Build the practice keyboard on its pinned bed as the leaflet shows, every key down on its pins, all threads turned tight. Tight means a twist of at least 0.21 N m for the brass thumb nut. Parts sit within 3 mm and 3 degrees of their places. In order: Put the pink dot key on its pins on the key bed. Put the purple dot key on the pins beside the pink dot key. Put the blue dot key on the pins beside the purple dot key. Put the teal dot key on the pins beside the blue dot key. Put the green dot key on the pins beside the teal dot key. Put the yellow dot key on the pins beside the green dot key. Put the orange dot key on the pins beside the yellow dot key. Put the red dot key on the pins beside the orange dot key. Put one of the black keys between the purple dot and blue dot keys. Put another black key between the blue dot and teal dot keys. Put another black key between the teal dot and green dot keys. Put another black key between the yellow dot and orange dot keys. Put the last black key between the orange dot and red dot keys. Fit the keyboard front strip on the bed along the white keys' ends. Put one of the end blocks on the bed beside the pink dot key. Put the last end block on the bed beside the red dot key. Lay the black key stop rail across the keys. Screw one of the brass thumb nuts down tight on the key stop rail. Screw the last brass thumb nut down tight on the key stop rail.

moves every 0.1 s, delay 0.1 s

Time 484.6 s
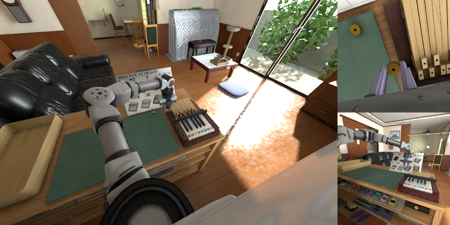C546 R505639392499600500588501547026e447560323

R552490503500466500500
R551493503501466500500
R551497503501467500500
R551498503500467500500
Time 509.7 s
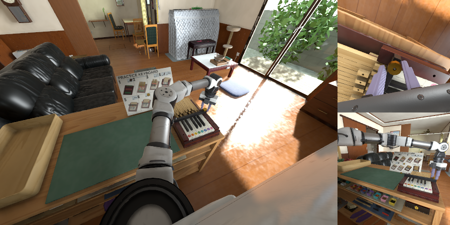C546 R565643396499600501593502464033e496572338

R500500500500443500500
R500500500500442500500
R500500500501442500500
R500500500501443500500
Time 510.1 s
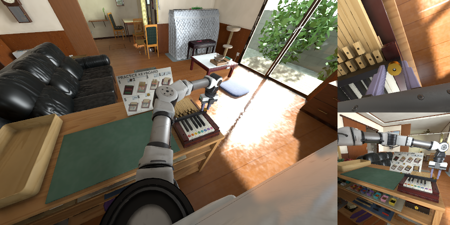C546 R565643396498600501591501542033e497571338

R500500500500443500500
R500499499500442500500
R500500500500444500500
R500500500501461500500
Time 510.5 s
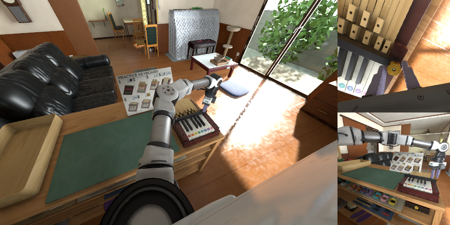C546 R565643395498600500533500594033e497569338

R500500500500482500500
hold
R500500500500500500489
hold
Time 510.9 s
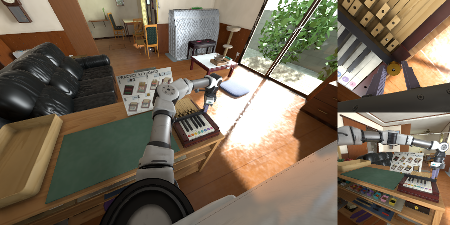C546 R565643395498600500518500598033e497569338

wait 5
R500500500500500500495
hold
hold
R500500500500522500500
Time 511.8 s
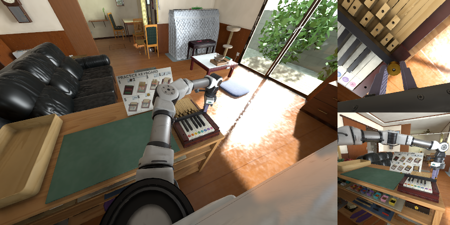C546 R565643395498600501518500598026e497569338

R500500500500545500500
R500500500499557500500
R500500500499557500500
R500500500499557500500
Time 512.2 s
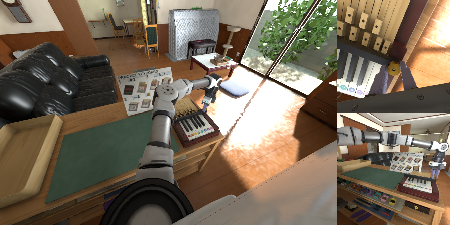C546 R565643396499600501570500572026e497571338

R500500500499558500500
R499500500499558501500
R499500499500558501500
R499500499500557501500
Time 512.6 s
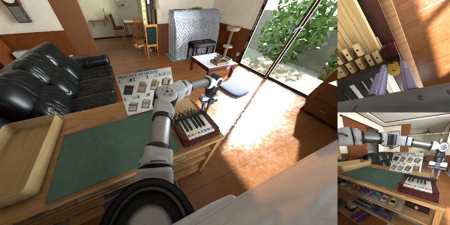C546 R565643396499600501600501499026e496572338

R499500499499557501500
R499500499499558501500
R498500500499558501500
R498500500499558501500
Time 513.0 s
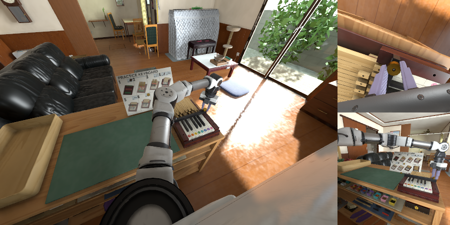C546 R565643395499600501569501427026e496573338

R498500500500557501500
R498500500500557501500
R498500500500558501500
R497500501500558501500
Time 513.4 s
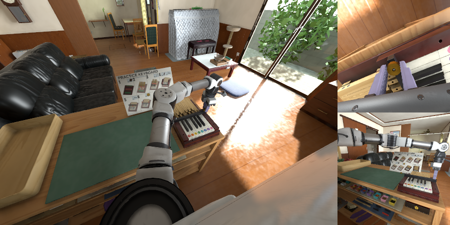C546 R566643395499600501495501400026e496574338

R497500501499558501500
R497500501500557501500
R498500502500557501500
R498500502500557501500
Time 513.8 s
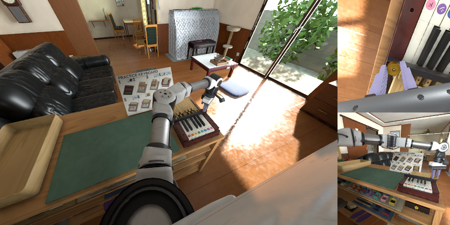C546 R565643395499600501418500442026e495575338

R498500502500558501500
R498500502500558501500
R498500502500557501500
R498500502500557501500
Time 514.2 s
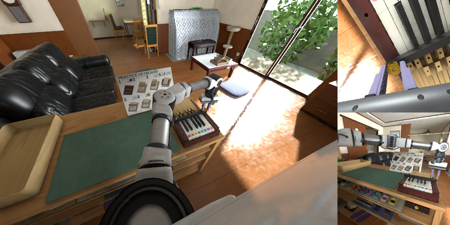C546 R565643395499600500402499519026e495576338

R499500502500554501500
R499500502501535500500
R499500502501515500500
hold
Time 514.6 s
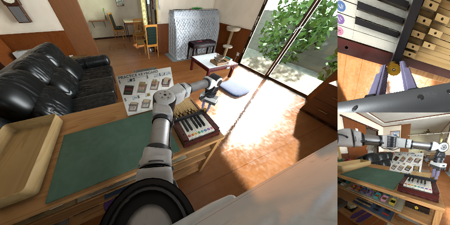C546 R565643395499600500424499564026e495576338

hold
R500500500500500500500
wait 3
R500500500500500500510
R500500500500500500507
hold
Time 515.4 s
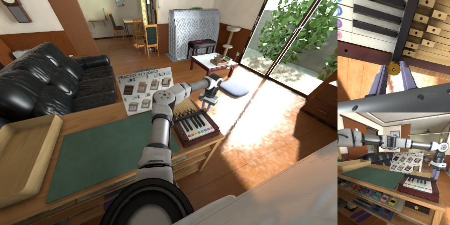C546 R565643395499600500425499566026e495576338

hold
hold
hold
R500500500500498500500
R500500501501481500500
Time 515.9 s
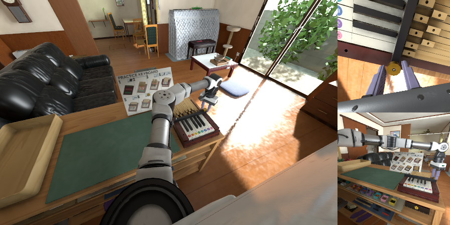C546 R565643395499600500424499565033e495576338

R500500502501459500500
R500500501500446500500
R500500500500443500500
R500500500500442500500
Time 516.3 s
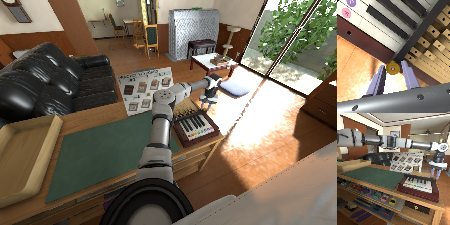C546 R565644395499600501400499506033e496576338

R500500500501442500500
R500500500501443500500
R500500500500443500500
R500499500500442499500
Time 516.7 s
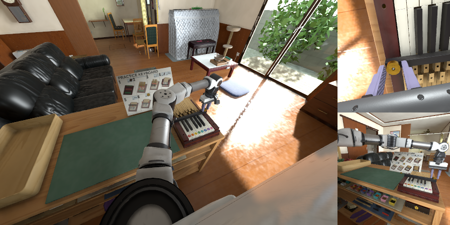C546 R565644395498600501420499440033e496575338

R500499500501442499500
R500500500501443500500
R500500500500443500500
R500500500500442500500
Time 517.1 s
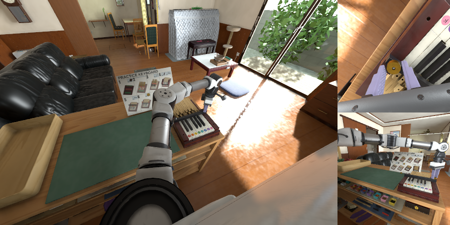C546 R565643395498600501488501401033e496574338

R500500500500442500500
R500500499501443500500
R500500500501443499500
R500500500501442499500
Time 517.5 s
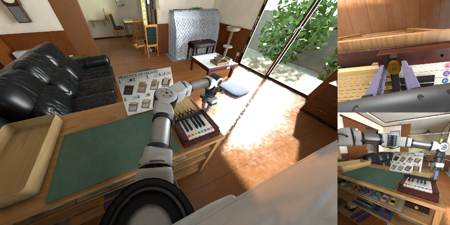C546 R565643395498600501571502429033e496573338

R500500500500442500500
R500500499500443500500
R500500500500443500500
R500500500501442500500
